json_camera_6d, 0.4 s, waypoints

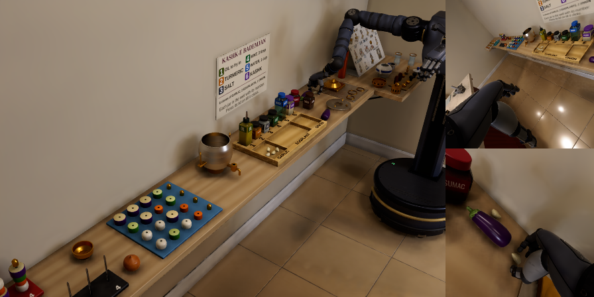R 525 -325 2734, 4 80 60, -84 -30 45, 18, tips 15 23 124, 15 71 126, 6 43 74, -10 40 66, -22 39 60. L 892 -321 2076, -1 85 53, 86 -27 44, 96, tips 15 12 123, 21 -106 124, 4 -106 125, -13 -107 122, -28 -104 102. Base. Camera 1192, 1 -85 -53
{"right": {"position": [0.525, -0.325, 2.734], "rotation": [-0.544, 0.519, -0.659, -0.838, -0.304, 0.453], "gripper": 0.018, "thumb": [0.015, 0.023, 0.124], "index": [0.015, 0.071, 0.126], "middle": [0.006, 0.043, 0.074], "ring": [-0.010, 0.040, 0.066], "little": [-0.022, 0.039, 0.060]}, "left": {"position": [0.892, -0.321, 2.076], "rotation": [-0.517, -0.460, 0.721, 0.856, -0.270, 0.442], "gripper": 0.096, "thumb": [0.015, 0.012, 0.123], "index": [0.021, -0.106, 0.124], "middle": [0.004, -0.106, 0.125], "ring": [-0.013, -0.107, 0.122], "little": [-0.028, -0.104, 0.102]}, "base": [0.000, 0.000, 0.000]}

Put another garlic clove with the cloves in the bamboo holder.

{"right": {"position": [0.525, -0.325, 2.734], "rotation": [-0.544, 0.519, -0.659, -0.838, -0.303, 0.453], "gripper": 0.008, "thumb": [0.015, 0.030, 0.124], "index": [0.015, 0.061, 0.125], "middle": [0.006, 0.043, 0.074], "ring": [-0.010, 0.040, 0.066], "little": [-0.021, 0.039, 0.060]}, "left": {"position": [0.892, -0.321, 2.076], "rotation": [-0.517, -0.460, 0.721, 0.856, -0.270, 0.442], "gripper": 0.096, "thumb": [0.015, 0.012, 0.123], "index": [0.021, -0.106, 0.124], "middle": [0.004, -0.106, 0.125], "ring": [-0.013, -0.107, 0.122], "little": [-0.028, -0.104, 0.102]}, "base": [0.000, 0.000, 0.000]}
